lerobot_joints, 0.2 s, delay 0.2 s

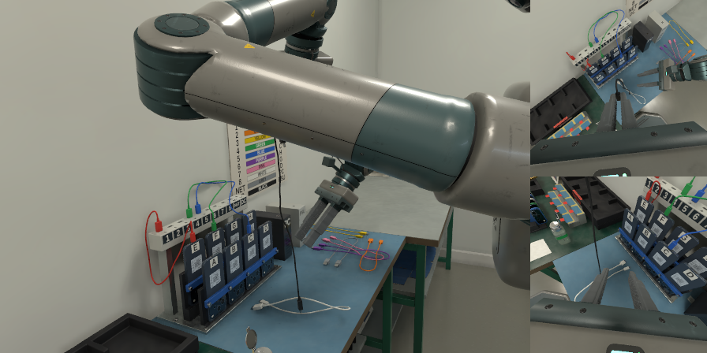R joints 75 60 -89 132 -124 49 -147, 554 -153 187, 44 51 -74, 75 -66 -1, 46. L joints 107 21 -68 115 -86 98 -115, 524 -4 483, 36 -21 -91, -50 -86 0, 10. Torso joints 703. Base. Camera 150 726 566, 49 -84 -21, -87 -49 -5
{"right_j1.pos": 75.4, "right_j2.pos": 59.9, "right_j3.pos": -88.5, "right_j4.pos": 132.3, "right_j5.pos": -124.1, "right_j6.pos": 48.8, "right_j7.pos": -147.3, "right_grip.pos": 36, "left_j1.pos": 107.4, "left_j2.pos": 21.4, "left_j3.pos": -67.6, "left_j4.pos": 114.8, "left_j5.pos": -85.8, "left_j6.pos": 98.3, "left_j7.pos": -114.7, "left_grip.pos": 8, "t1.pos": 703.1, "forward.pos": 0.0, "left.pos": 0.0, "turn_left.pos": 0.0}

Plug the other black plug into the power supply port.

{"right_j1.pos": 73.1, "right_j2.pos": 57.5, "right_j3.pos": -89.1, "right_j4.pos": 130.3, "right_j5.pos": -125.4, "right_j6.pos": 44.1, "right_j7.pos": -151.4, "right_grip.pos": 36, "left_j1.pos": 110.0, "left_j2.pos": 20.6, "left_j3.pos": -66.0, "left_j4.pos": 111.4, "left_j5.pos": -83.4, "left_j6.pos": 100.0, "left_j7.pos": -116.2, "left_grip.pos": 0, "t1.pos": 703.1, "forward.pos": 0.0, "left.pos": 0.1, "turn_left.pos": 0.0}
